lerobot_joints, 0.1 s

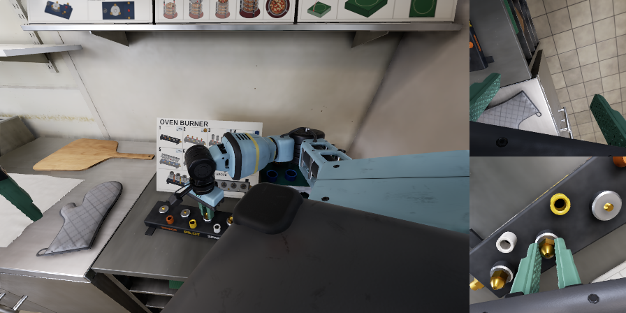R joints 77 64 -68 123 77 -92 145, 385 -297 65, -1 1 -100, 100 1 -1, 18. L joints 142 16 -99 90 -57 91 -108, 431 32 341, 0 0 -100, 0 100 0, 110. Torso joints 473. Base. Head -55 36. Camera 118 -71 539, 46 -66 -59, -82 -57 0
{"right_j1.pos": 77.1, "right_j2.pos": 64.0, "right_j3.pos": -67.7, "right_j4.pos": 123.1, "right_j5.pos": 77.0, "right_j6.pos": -92.2, "right_j7.pos": 145.4, "right_grip.pos": 16, "left_j1.pos": 142.2, "left_j2.pos": 15.8, "left_j3.pos": -99.5, "left_j4.pos": 90.0, "left_j5.pos": -56.8, "left_j6.pos": 91.0, "left_j7.pos": -108.3, "left_grip.pos": 100, "t1.pos": 473.5, "forward.pos": 0.0, "left.pos": 0.0, "turn_left.pos": 0.0, "pan.pos": -55.0, "tilt.pos": 36.0}

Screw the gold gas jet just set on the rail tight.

{"right_j1.pos": 77.4, "right_j2.pos": 63.9, "right_j3.pos": -68.2, "right_j4.pos": 122.8, "right_j5.pos": 76.6, "right_j6.pos": -92.4, "right_j7.pos": 165.8, "right_grip.pos": 30, "left_j1.pos": 142.1, "left_j2.pos": 15.8, "left_j3.pos": -99.5, "left_j4.pos": 89.9, "left_j5.pos": -56.9, "left_j6.pos": 90.9, "left_j7.pos": -108.4, "left_grip.pos": 100, "t1.pos": 473.8, "forward.pos": -0.2, "left.pos": 0.1, "turn_left.pos": 0.0, "pan.pos": -54.9, "tilt.pos": 36.0}
